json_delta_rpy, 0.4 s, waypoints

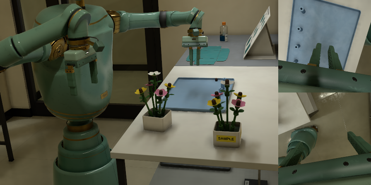R 361 -441 1083, 0 0 -100, 0 -100 0, 110. L 499 256 971, 5 -29 -96, -99 -12 -1, 19. Base. Camera 1047 -1427 1457, -42 84 -33, 90 42 -8

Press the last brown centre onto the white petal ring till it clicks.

{"right": {"position": {"x": 0.1, "y": -0.2, "z": -0.1}, "rotation": {"roll": -0.1, "pitch": 0.0, "yaw": 0.0}}, "left": {"position": {"x": 17.8, "y": 137.2, "z": -51.2}, "rotation": {"roll": 1.9, "pitch": 0.2, "yaw": 3.5}}, "base": {"forward": 0.0, "left": -0.1, "turn_left": 0.0}}
